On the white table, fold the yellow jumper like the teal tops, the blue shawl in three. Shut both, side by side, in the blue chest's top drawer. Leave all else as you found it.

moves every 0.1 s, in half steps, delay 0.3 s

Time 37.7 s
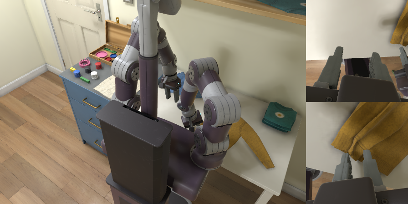C543 R562733445534594505593466511022e549616414 L530710479513598488574482435046e496598453

R521464488500524516500
R521466488499522514504
R520464491499522514500
R527468487500522516500
R540474477503522517500
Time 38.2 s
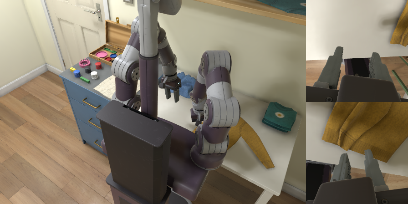C543 R568723442519598500598481490030e557605410 L531710479513598488574482435046e496598453

R548476471504524516505
R548476468504524516500
R549476470504522516500
R549476470504522516500
R549478470504522516505
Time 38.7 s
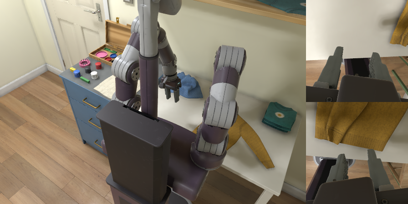C543 R579716436502600501595498469035e565599402 L531710479513598488574482435046e496598453

R549478470506522515500
R538482478504518511500
R518490487
hold
hold
